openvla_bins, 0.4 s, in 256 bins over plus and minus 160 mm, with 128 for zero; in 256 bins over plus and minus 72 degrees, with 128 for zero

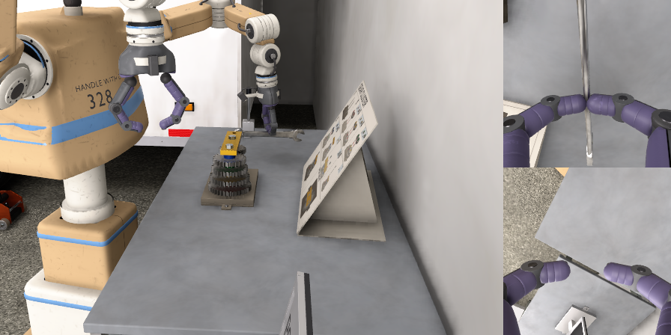R -171 -63 909, -1 93 36, 90 -15 41, 28, tips 0 -23 130, 0 22 131. L 56 -99 1569, 8 92 38, -23 -36 91, 0, tips 0 8 130, 0 -8 131. Base. Camera 562, 1 -93 -36

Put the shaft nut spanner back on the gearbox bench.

128 128 128 128 128 128 57 128 128 128 128 128 128 127 129 155 129 90 112 0 128 128 128 128 128 127 128 128 128
